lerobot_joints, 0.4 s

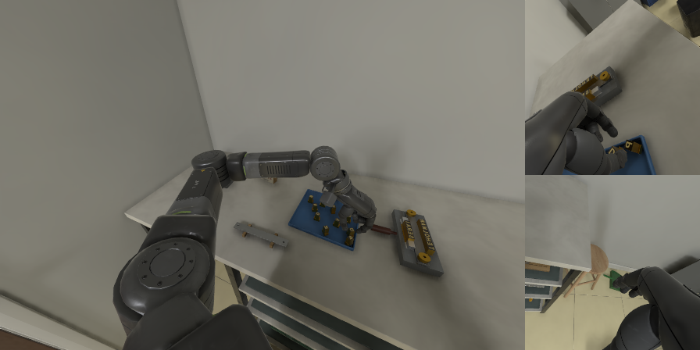R joints 5 80 46 130 -90 102 -147, 320 -388 241, 0 0 -100, 100 0 0, 96, tips 15 -12 123, 21 106 124, 4 106 125, -13 107 122, -28 104 102. L joints 80 64 -73 113 91 -60 -9, 456 210 73, 0 1 -100, -58 82 1, 9, tips 15 -30 124, 15 -64 125, 6 -43 74, -10 -40 66, -21 -38 59. Torso joints 246. Base. Head 56 32. Camera 83 73 502, 43 70 -57, 82 -57 -7
{"right_j1.pos": 5.3, "right_j2.pos": 79.9, "right_j3.pos": 46.2, "right_j4.pos": 129.9, "right_j5.pos": -90.2, "right_j6.pos": 102.3, "right_j7.pos": -146.9, "right_grip.pos": 100, "right_thumb_x.pos": 15.0, "right_thumb_y.pos": -12.0, "right_thumb_z.pos": 123.1, "right_index_x.pos": 21.1, "right_index_y.pos": 105.6, "right_index_z.pos": 124.2, "right_middle_x.pos": 4.0, "right_middle_y.pos": 106.3, "right_middle_z.pos": 125.3, "right_ring_x.pos": -12.5, "right_ring_y.pos": 106.7, "right_ring_z.pos": 121.6, "right_little_x.pos": -28.1, "right_little_y.pos": 104.4, "right_little_z.pos": 102.2, "left_j1.pos": 80.1, "left_j2.pos": 64.3, "left_j3.pos": -72.7, "left_j4.pos": 112.6, "left_j5.pos": 90.9, "left_j6.pos": -59.8, "left_j7.pos": -8.8, "left_grip.pos": 10, "left_thumb_x.pos": 15.0, "left_thumb_y.pos": -29.5, "left_thumb_z.pos": 124.5, "left_index_x.pos": 15.2, "left_index_y.pos": -64.1, "left_index_z.pos": 125.1, "left_middle_x.pos": 6.4, "left_middle_y.pos": -43.3, "left_middle_z.pos": 74.4, "left_ring_x.pos": -10.0, "left_ring_y.pos": -40.1, "left_ring_z.pos": 66.1, "left_little_x.pos": -20.9, "left_little_y.pos": -38.5, "left_little_z.pos": 59.1, "t1.pos": 245.7, "forward.pos": 0.0, "left.pos": 0.0, "turn_left.pos": 0.0, "pan.pos": 55.5, "tilt.pos": 32.2}

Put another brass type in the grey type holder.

{"right_j1.pos": 5.3, "right_j2.pos": 79.9, "right_j3.pos": 46.2, "right_j4.pos": 129.9, "right_j5.pos": -90.2, "right_j6.pos": 102.3, "right_j7.pos": -146.9, "right_grip.pos": 100, "right_thumb_x.pos": 14.9, "right_thumb_y.pos": -12.0, "right_thumb_z.pos": 123.1, "right_index_x.pos": 21.1, "right_index_y.pos": 105.6, "right_index_z.pos": 124.2, "right_middle_x.pos": 3.9, "right_middle_y.pos": 106.3, "right_middle_z.pos": 125.3, "right_ring_x.pos": -12.6, "right_ring_y.pos": 106.7, "right_ring_z.pos": 121.6, "right_little_x.pos": -28.2, "right_little_y.pos": 104.3, "right_little_z.pos": 102.2, "left_j1.pos": 79.8, "left_j2.pos": 63.6, "left_j3.pos": -74.2, "left_j4.pos": 124.2, "left_j5.pos": 60.9, "left_j6.pos": -68.3, "left_j7.pos": 45.2, "left_grip.pos": 10, "left_thumb_x.pos": 15.2, "left_thumb_y.pos": -29.1, "left_thumb_z.pos": 124.5, "left_index_x.pos": 15.1, "left_index_y.pos": -63.9, "left_index_z.pos": 125.1, "left_middle_x.pos": 6.3, "left_middle_y.pos": -43.4, "left_middle_z.pos": 74.6, "left_ring_x.pos": -10.1, "left_ring_y.pos": -39.9, "left_ring_z.pos": 65.6, "left_little_x.pos": -20.5, "left_little_y.pos": -38.6, "left_little_z.pos": 59.1, "t1.pos": 245.6, "forward.pos": 0.0, "left.pos": 0.0, "turn_left.pos": 0.0, "pan.pos": 55.5, "tilt.pos": 32.2}
